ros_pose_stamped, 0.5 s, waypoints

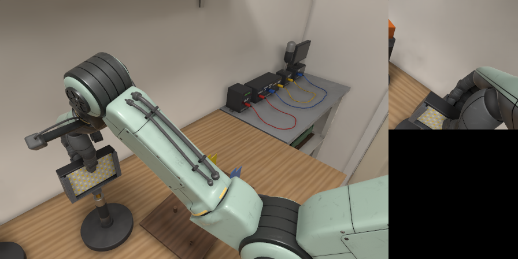R 748 105 261, 2 -2 -100, 98 -21 3, 22, tips 20 38 148, 31 79 150, 8 80 149, -14 51 67. Base. Camera 336 297 641, 45 -67 -59, -82 -58 3
pose: {position: {x: 0.7481, y: 0.1050, z: 0.2606}, orientation: {x: 0.777, y: 0.629, z: 0.002, w: 0.016}}
gripper: {position: 0.0223}
thumb: {thumb_x: 0.0199, thumb_y: 0.0382, thumb_z: 0.1479}
index: {index_x: 0.0312, index_y: 0.0792, index_z: 0.1495}
middle: {middle_x: 0.0079, middle_y: 0.0802, middle_z: 0.1492}
ring: {ring_x: -0.0135, ring_y: 0.0514, ring_z: 0.0672}
base: {forward: 0.0000, left: 0.0000, turn_left: 0.000}

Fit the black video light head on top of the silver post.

pose: {position: {x: 0.7480, y: 0.1040, z: 0.2534}, orientation: {x: 0.777, y: 0.629, z: 0.002, w: 0.016}}
gripper: {position: 0.0078}
thumb: {thumb_x: 0.0228, thumb_y: 0.0662, thumb_z: 0.1373}
index: {index_x: 0.0291, index_y: 0.0635, index_z: 0.1446}
middle: {middle_x: 0.0072, middle_y: 0.0668, middle_z: 0.1442}
ring: {ring_x: -0.0135, ring_y: 0.0514, ring_z: 0.0671}
base: {forward: -0.0001, left: 0.0000, turn_left: 0.000}
